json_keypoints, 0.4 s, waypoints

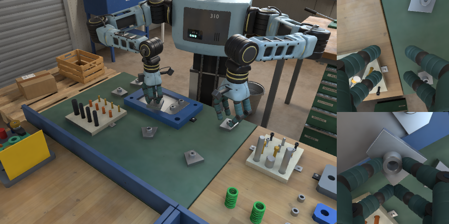R 385 -135 967, 1 0 -100, 73 68 1, 17, tips 19 -17 131, 19 16 131, -19 7 127, -19 -4 127. L 540 197 1070, 0 0 -100, -50 -86 0, 28, tips 19 22 131, 19 -22 131, -19 -22 131, -19 22 131. Base. Camera 1252 257 1570, -77 -28 -57, -35 94 1
{"right": {"points": [383.0, -134.4, 1087.1, 371.0, -147.3, 967.0, 398.3, -122.1, 967.3], "thumb": [18.7, -17.0, 130.7], "index": [18.6, 16.4, 131.4], "middle": [-18.6, 6.6, 127.5], "ring": [-18.6, -4.5, 127.2]}, "left": {"points": [540.4, 196.7, 1190.4, 528.1, 176.4, 1070.4, 552.0, 217.4, 1070.4], "thumb": [18.6, 21.7, 131.2], "index": [18.6, -22.0, 131.1], "middle": [-18.6, -22.0, 131.1], "ring": [-18.6, 22.0, 131.1]}, "base": [0.0, 0.0, 0.000]}

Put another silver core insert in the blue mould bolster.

{"right": {"points": [340.2, -125.8, 1076.7, 330.6, -131.1, 956.6, 350.5, -120.6, 956.7], "thumb": [18.7, -1.9, 125.0], "index": [18.6, -7.8, 120.3], "middle": [-18.6, -5.7, 121.0], "ring": [-18.6, 7.7, 120.8]}, "left": {"points": [545.8, 142.3, 1125.1, 534.2, 121.8, 1005.1, 557.9, 162.5, 1005.1], "index": [18.6, -22.1, 131.3], "middle": [-18.6, -22.1, 131.3], "ring": [-18.6, 22.1, 131.3]}, "base": [-0.1, 0.2, 0.000]}
